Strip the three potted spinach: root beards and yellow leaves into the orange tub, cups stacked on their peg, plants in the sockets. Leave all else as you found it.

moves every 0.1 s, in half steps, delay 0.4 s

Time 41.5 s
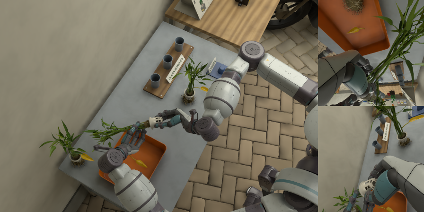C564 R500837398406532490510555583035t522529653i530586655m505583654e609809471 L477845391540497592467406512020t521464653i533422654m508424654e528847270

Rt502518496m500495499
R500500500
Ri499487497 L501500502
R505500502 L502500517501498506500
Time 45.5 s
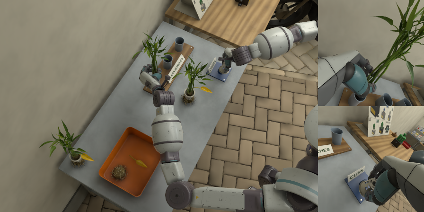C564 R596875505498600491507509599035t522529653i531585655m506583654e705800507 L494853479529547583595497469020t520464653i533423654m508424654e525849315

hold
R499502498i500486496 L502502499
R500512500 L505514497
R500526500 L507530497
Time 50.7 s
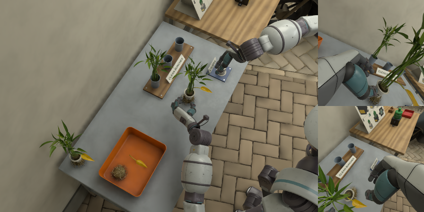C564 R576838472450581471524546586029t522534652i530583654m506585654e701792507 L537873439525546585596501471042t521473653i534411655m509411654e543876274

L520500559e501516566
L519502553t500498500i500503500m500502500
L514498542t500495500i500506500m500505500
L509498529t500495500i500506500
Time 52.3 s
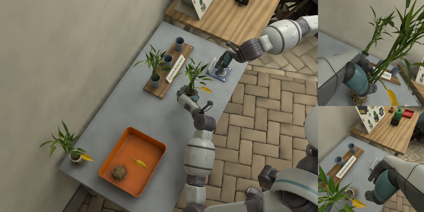C564 R576838472450581471524545586032t521531653i530584655m506584654e701792507 L543873458525546585596499472023t522465653i534422655m509421655e545882295

R488496493496502502500 L496468497t504469489
R465488477493506503500 L487454486502496499500e482476495
R443482461489510505500 L473450473502492495500e481474483
R423474442486514509500 L454448451503488492500e485478465
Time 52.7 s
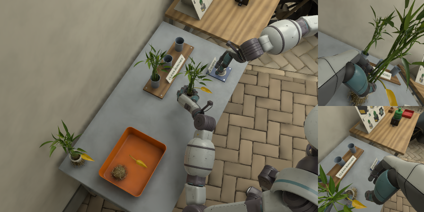C564 R576838472450581471524545586032t521531653i530584655m506584654e701792507 L543873458525546585596499472019t521463653i534423655m509423654e545882295

R418472431485514510500 L439456434505484487500e492484451
R418468427484514508500 L428460424506480484500e495484440
R420468426486512507500 L424466421506478481500e497482439
R422468427487510506500 L422468422506476481500e499482438
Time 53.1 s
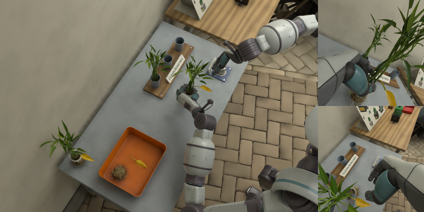C564 R570836468447579469526550582033t521532653i530584655m506584654e694791507 L541865455523545586597498475019t521463653i534424655m509423654e542878294

R424472426487510506500 L420474421506474481500e500482440
R426470425487510506500 L420474421506474484500e501482442
R425472423487510506500 L420476421506476484500e502480444
R425470423487510506500 L420476421506476481500e502478448
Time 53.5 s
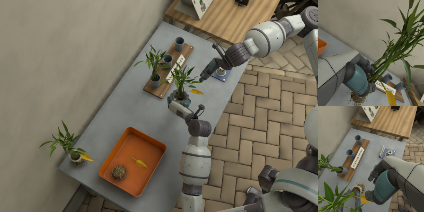C564 R550829452439571466531561573033t521531653i530584655m506584654e669787503 L525855439515539591599487490019t520463653i534424655m509423654e541874279

R424472421487510506500 L418476422506474481500e501476451
R423472419487510506500 L418476422505474482500e501476455
R423472419487510506500 L419476424506476484500e500474458
R423472419487510506500 L420476426506478484500e499472461
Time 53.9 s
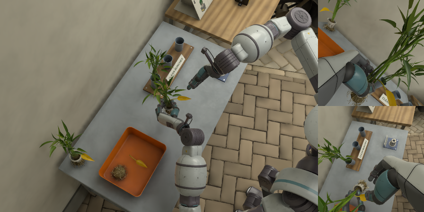C564 R536823438434567465533568566033t521531653i530584655m506584654e655785499 L510851425505535594597476504019t520463653i534424655m509423654e541871270

R421472420487508504500 L420474426504478485500t506469488e498472463
R420472421487508504500 L422470427504478485500e497470466
R420474421487510506500 L424472426505478487500e496470469
R421476420486510507500 L424470426505480487500e496468469
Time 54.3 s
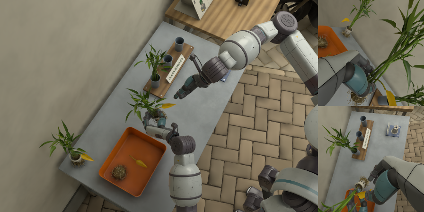C564 R520817422430561464535574557033t521531653i530584655m506584654e636782490 L493846409493531595591463519019t520463653i534424655m509423654e541866260

R422476422485510505500 L427470427503482488500e497468470
R428480430487510504500 L433470430502484490500e498470472
R438484441489508505500 L446476439503488492500e499474476
R456488459493506503500 L461480457502490495500e500482482
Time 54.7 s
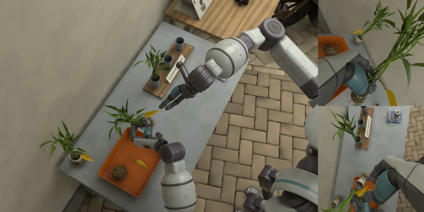C564 R503811406426556463537580547033t521531653i530584655m506584654e619780478 L476840394481529594583453531019t521463653i534424655m509422654e541860253

R473490476495504503500 L475486472501494497500
R487496491 L489494487
hold
hold
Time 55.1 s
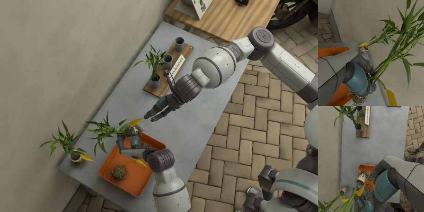C564 R488807391422551463538585537033t521531653i530584655m506584654e606779464 L462835380474528592575446538019t521462653i534424655m509422654e540854247

hold
R486504498499500503500
R469510495497500504500
R452516492496502506500
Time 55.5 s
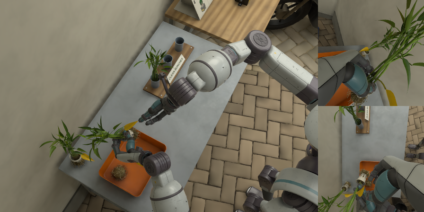C564 R484806388421549464537586535033t521531653i530584655m506584654e603779461 L458833376472528592573445540019t521462653i534424655m509422654e540852245

R445518491496502506500
R447518486495500504500
R453516481t500501500i500498500m500499500
R464512482t500504500i500495500m500496500
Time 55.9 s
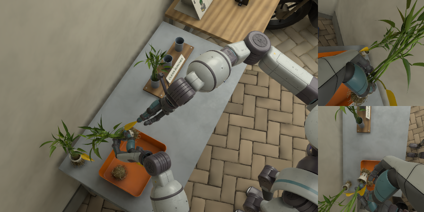C564 R481806387420548463536587534033t521531653i530584655m506584654e602780460 L459833376471528592574445540019t521462653i534424655m509422654e540852245

R475508485m500496500
R486504494501502502500t500504500i500495500m500496500
Rt500503500i500495500m500496500 L500498500
Rt500503500i500495500m500496500
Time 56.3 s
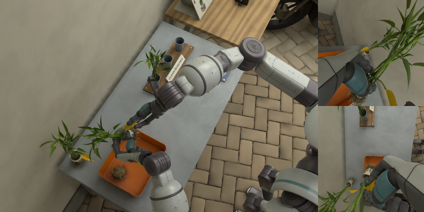C564 R470810385419545462534589531032t521532653i530584655m506584654e596784453 L458833376471528591573445540019t521462653i534424655m509422654e540852245

Rt500503500i500495500m500496500
Rt500504500i500495500m500496500
Ri500494500m500496500
Rt500504500i500500499m500496500
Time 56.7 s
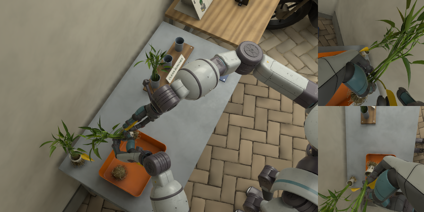C564 R467811383418544463534589532022t521536653i530578655m506579654e594784450 L458833376471528592573445540019t521462653i534424655m509422654e540852245

Rt500504500i500501499m500495500 Lt506469489i496519493
Rt500504500m500495500
Rt500504500m500495500
Rt500504500i500501500m500501500
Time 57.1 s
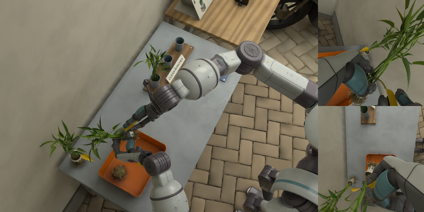C564 R467811383418544463534589532012t522540653i530572655m506574654e594784450 L458833376471528592573445540019t522462653i534423655m509423654e540852245

Rt499504500m500502500
Rt500499500m500499499
Rt500502499i500497499m500496499
Rt500503499i500496499
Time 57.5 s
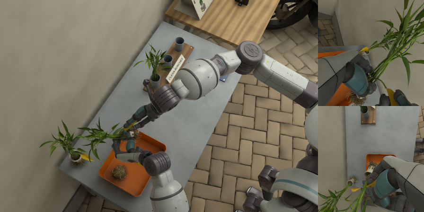C564 R467811383418544463534589532006t522545653i530574654m506569655e594784450 L458833376472528592573445540019t522462653i533423655m509423654e540852245

R503504501
R504508503t500505498
R504510505m500498499
R504510505t500506498m500498499
R506508504t500505499i500497499m500497499
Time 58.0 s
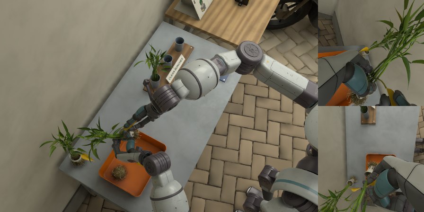C564 R467811383418544463534589532003t522547653i530573654m506568654e594784450 L458833376471528592574445540019t522463653i533423655m509423654e540852245

R509508505
R518500509
R527494514
R539496512503496501500
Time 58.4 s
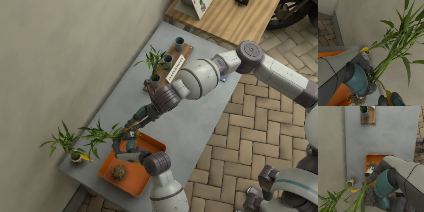C564 R468813384418544463534589532002t522548652i530573654m506567654e595785451 L458833376471528592574445540019t522463653i533423655m509423654e540852245

R547512506507492501500
R551540495513484500500 Lt505469489i498519493
R549566483521478501500t500506498i500497499
R541582475525476501500t500507498i500496499
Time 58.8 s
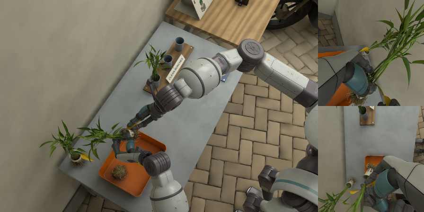C564 R472813386418544463533589532002t522548653i530572654m506567654e598785456 L458833376472528592574445540019t522463653i533423655m509423654e540852245

R533588473528474502500m501497499
R524590473528474502500
R518590473528474502500t500507498
R508588476528476502500i499496499m500496498
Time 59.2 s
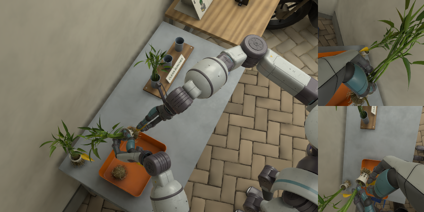C564 R481820384422547459529586543001t522548653i530572654m506567654e602787461 L459833376472528592574445540019t522463653i534423655m509423654e540852245

R502586477530476501500
R494584478530476501500e476508469
R486584480530476503500
R476584483530478503500
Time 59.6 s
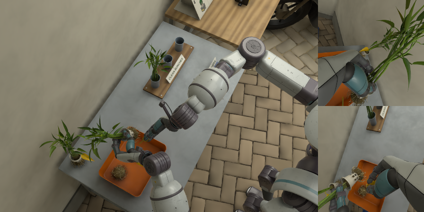C564 R487839379428554456518576563001t522548653i530572654m506567655e601792461 L458833376471528592573445540019t522463653i534423655m509423654e540852245

R469584486532480502500
R459582489532480502500
R452582492532482502500t500505498m500497499e468558449
R452574497528484502500t500502500i500499500m500499500e477590458
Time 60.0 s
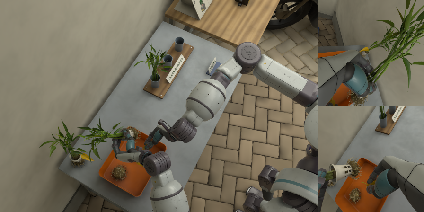C564 R485860374436563456502558581001t522548653i529572654m506567654e595796453 L458833376471528592573445540019t522463653i534423655m509423654e540852245

R456564501523488502500t500499500i500501500m500501500e485598465
R464540504515494504500e495570476
R479530503510496502500t500499500i500501500m500501500e496548482
R489510501t500499500i500501500m500501500
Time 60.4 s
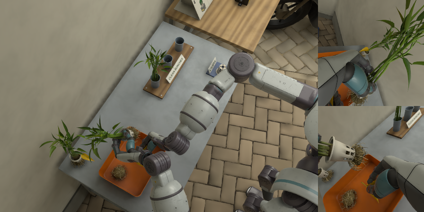C564 R478875373441571462491541591001t522548653i529572654m506566654e590801445 L458833376471528592573445540019t522463653i534423655m509423654e540852245

Rt500497500i500503500m500504500
R500500500t500493500i500508500m500510500
Rt500489500i500510500m500513500
Rt500488500i500512500m500513500
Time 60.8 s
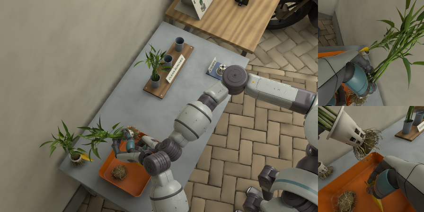C564 R471885373443575467484529594004t522547653i529574654m506568654e588816440 L458833376471528592573445540019t522463653i534423655m509423654e540852245

Rt500487500i500511500m500512500
Rt500488500i500511500m500511500
Rt500488500i500511500m500511500
Rt500489500i500510500m500510500
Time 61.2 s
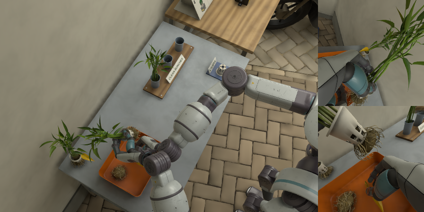C564 R471886373443575467484529594018t522540653i530581654m506577654e588817439 L458833376471528592574445540019t522463653i534423655m509423654e540852245

Ri500506500
Ri500501500
R500496500 L501494497501500497500
R500490500i500497500e504510505 L502478495503500492500
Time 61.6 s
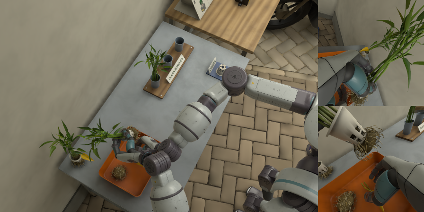C564 R471886373443575467484529594048t522525653i530595654m506592654e588817439 L458833376471528592574445540019t522463653i534423655m509423654e540852245

R505478502i500498500e506516508 L504460489506502486500
R514468502499500503500e510522515 L509446482507504479500
R523452507500500504500t500497500i500503500m500503500e516514528 L517440476511504472500
R538444510499500507500t500494500i500506500m500506500e522500541 L530444470514504469500
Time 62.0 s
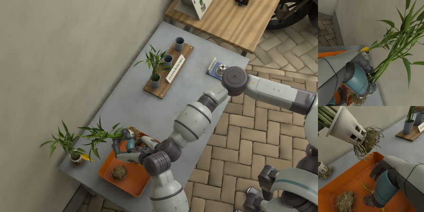C564 R471886373443575467484529594061t522518653i530600654m506598654e588817439 L458833376472528592573445540019t522463653i534423655m509423654e540852245

R550436516498500510500t500491500i500509500m500509500 L539452466515506466500
R561434521498500510500t500489500i500510500m500510500 L549466463514508464500
R568436529498502510500t500491500i500508500m500508500 L558482463514508464500
R572434538497502512500 L563494465514508464500
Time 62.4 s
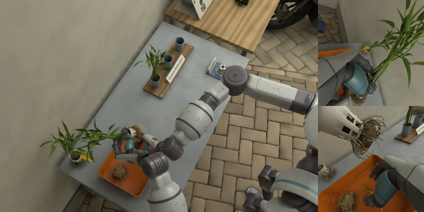C564 R473880374442575467484529594061t522517653i530599654m506599654e590820443 L461823373477527594565433535019t522463653i534423655m509423654e538848245

R576436543495502513500t500498500 L565506469514510464500
R577440549495502513500 L565516473512510465500
R575442555495502513500 L562524477512510465500
R574444557495504513500 L560532482512510465500
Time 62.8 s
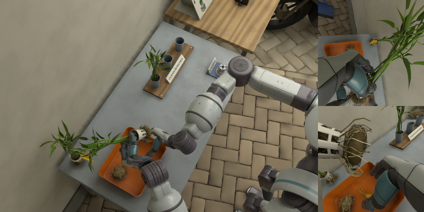C564 R485866378437570467483528594084t522506653i530610654m506610654e597816455 L471816366487521597548416525019t522463653i534424655m509423654e540844239

R573446558496506515500 L557538490514512464500
R567450556494508514500 L553540499514512464500
R561452553494508514500 L544542508512512465500
R554452547494510512500e555484545 L533544517512512465500
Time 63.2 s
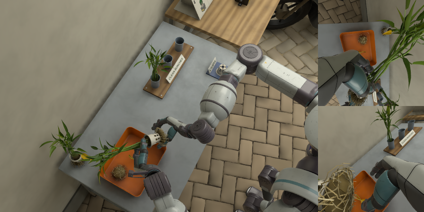C564 R500853388430563466481529594088t521504653i530612654m506612654e609812470 L484818360497514599527405514019t522463653i534424655m509423654e547845231

R549452536494510512500e542482531 L521544530512512465500
R539450521494512512500 L507542541512512465500
R529450506494512512500 L490536554512512465500
R519446484494514510500 L473530569511512463500
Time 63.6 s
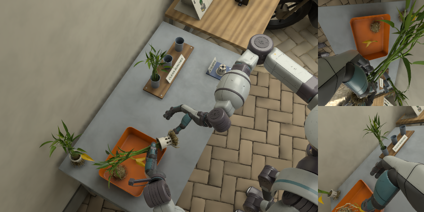C564 R514842399422553468483531594088t521504653i530612654m506612654e622811483 L495825359506504600504400504019t522463653i534424655m509423654e553853228

R508448467495512507500 L463524576508510467500
R501452453496510506500e449454463 L457514572507508474500
R498462454497508504500e453432463 L462508559506506479500
R499472461499506503500e466430472 L473502540503504488500
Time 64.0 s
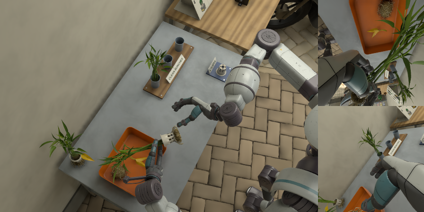C564 R522831404415545473487533594088t521504653i530612654m506612654e628808487 L498832367514493599480402496019t522463653i534424655m509423654e551862237

R499482476e479456479 L485500523501502493500
R501492488e491480491 L494498510
Re500494500
L498496501
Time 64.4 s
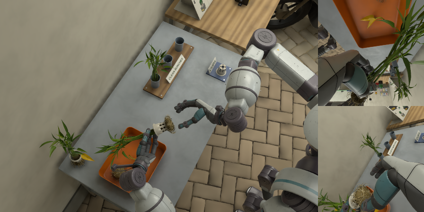C564 R523822397411541478493535593088t521504653i530612654m506612654e620799481 L490836381519484597460409493019t522463653i534424655m509423654e543867256

hold
hold
hold
L499498498
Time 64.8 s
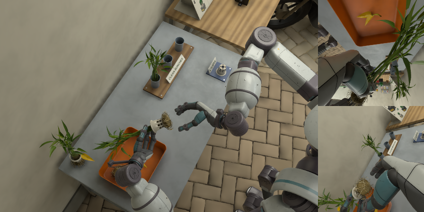C564 R523819393411540479494535593088t521504653i530612654m506612654e617793478 L487835384519483597457410493019t522463653i534424655m509423654e541866260

hold
hold
hold
R490498503500502496500e495486494 Lt504469489m499513495
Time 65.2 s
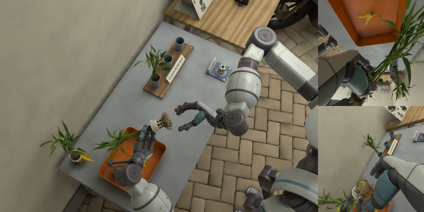C564 R523819393411540479494535593088t521504653i530612654m506612654e617793478 L487836384519483597457410493019t522463653i534424655m509423654e542866260

R481496502500504491500e489468486
R472492502503506488500e486446480
R467494500504506485500e481452474 Le502500499
R461504497
R462522494t500503500i500498500m500498500
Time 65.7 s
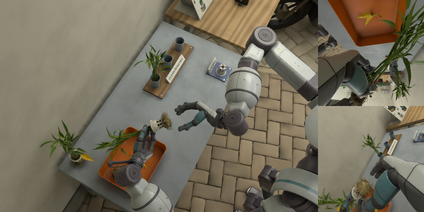C564 R522819394411541480495535593088t521504653i530612654m506612654e617792478 L487835384519483597457410493019t522463653i534424655m509423654e542866260

R467514496500500500500t500506500i500494500m500495500
R479514497t500506500
R490506498t500506500i500499500m501500500
R496502497t500505500i500502500m500502500
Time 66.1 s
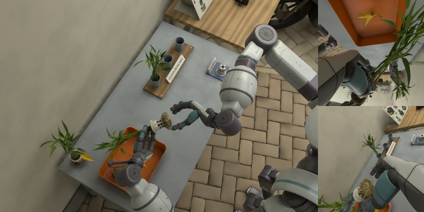C564 R516819394414549483502534594088t522504653i530612654m506612654e613785473 L488836384519483597457410493019t521463653i534424655m508422654e542867260

Rt500505500
Rt500505500
hold
Rt500504500 L500500500
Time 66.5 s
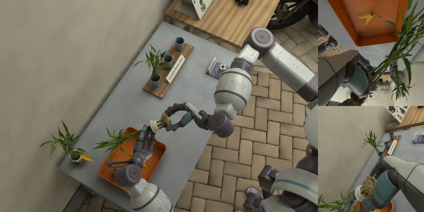C564 R511822393414549484502534594078t522510653i530608654m506608654e611786471 L487835384519483597457410493019t521463653i534424655m508423654e542866260

hold
Rt499498500i500499500
Rt500508500i500492501m500496500
Rt501519498i500485500m500492499
Rt502528495i500481499m500490499
hold
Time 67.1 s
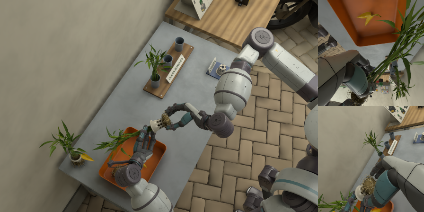C564 R511822393414549483502534594074t522516653i530610654m506611654e611786471 L487836384519483597457410493019t521463653i534424655m508423654e542866260

Rt502528495i499480499m500490499
R504496500m500489499
R510494502i500480498
R512494503
R512492503
R514490502 L496502497500498500500
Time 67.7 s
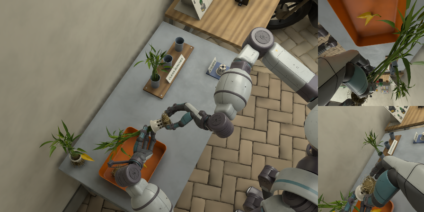C564 R511822393414549483502534594067t522520653i530607655m506608654e611787471 L487836384519483597457410493019t521463653i534424655m508423654e542866260

R515488504 L495504498
R517490503
R514496502
R522506494
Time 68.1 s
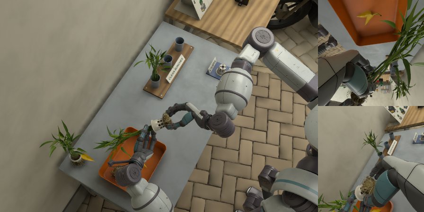C564 R512821393414549483501534594066t522519653i530605655m506606654e611786472 L488835384520483597457410493019t520463653i534424655m508423654e542866260

R528520484499498498500
R527548469500496496500
R518570456499494494500
R505588446499492494500
